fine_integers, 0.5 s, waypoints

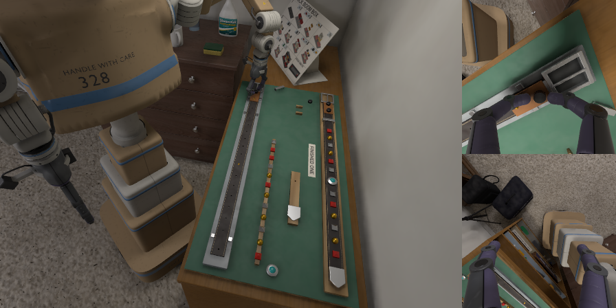R 308 -236 214, 0 1 -100, -100 1 0, 126, tips 0 -74 146, 0 74 147. L 121 553 39, 0 0 -100, -16 99 0, 25, tips 0 21 130, 0 -20 130. Base. Camera 772 -194 757, -47 45 -76, 65 76 4
30758,-23558,21396,-22088,22243,43,12610,0,-7440,14611,0,7366,14673,12057,55257,3863,-2532,31308,-21,2458,0,2092,13017,0,-2026,13047,0,0,0

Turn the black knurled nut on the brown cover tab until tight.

30737,-23554,21427,-22084,22235,46,12610,0,-7436,14613,0,7360,14675,12146,55340,3844,-18337,25527,-17,2476,0,2084,13017,0,-2055,13060,12,1,0
